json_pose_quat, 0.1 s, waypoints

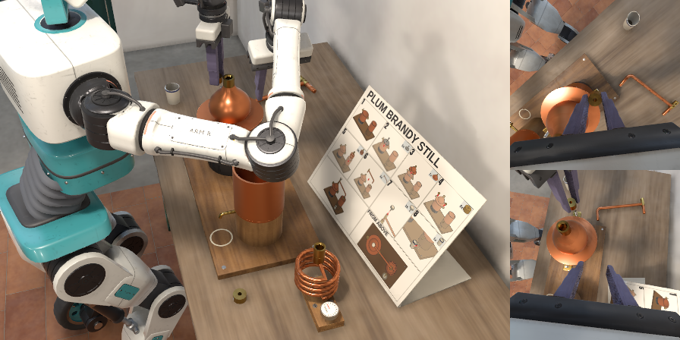R 452 -196 279, 11 32 -94, 95 -33 0, 52. L 423 4 225, 0 0 -100, 76 65 0, 29. Base. Camera -212 -1093 1053, 42 61 -67, 82 -57 -1
{"right": {"position": [0.452, -0.196, 0.279], "rotation": [0.101, -0.802, -0.572, -0.142], "gripper": 0.052}, "left": {"position": [0.423, 0.004, 0.225], "rotation": [0.002, 0.416, 0.909, 0.001], "gripper": 0.029}, "base": [0.000, 0.000, 0.000]}

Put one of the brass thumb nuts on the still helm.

{"right": {"position": [0.452, -0.195, 0.279], "rotation": [0.102, -0.805, -0.567, -0.142]}, "left": {"position": [0.424, 0.003, 0.223], "rotation": [0.002, 0.416, 0.909, 0.000], "gripper": 0.000}}
